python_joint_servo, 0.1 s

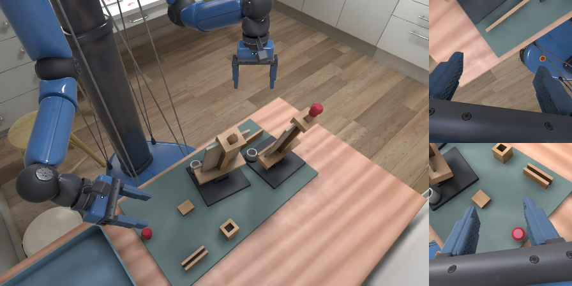R joints 44 -7 97 50 -85 98, 438 -322 935, 59 49 -65, 61 -79 -5, 59. L joints -11 4 115 1 -112 131, 455 142 1020, 11 -3 -99, -86 -50 -8, 94. Torso joints 817. Base. Camera 742 -450 1542, -37 51 -78, 81 59 0
right.servo_j([0.760, -0.114, 1.685, 0.865, -1.483, 1.708])
right.gripper.move(0.059)
left.servo_j([-0.186, 0.063, 2.010, 0.014, -1.958, 2.289])
left.gripper.move(0.094)
torso.move(0.817)
base.move(0.000, 0.000, 0.000)

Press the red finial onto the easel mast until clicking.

right.servo_j([0.832, -0.132, 1.608, 0.846, -1.383, 1.617])
left.servo_j([-0.186, 0.064, 2.009, 0.014, -1.957, 2.288])
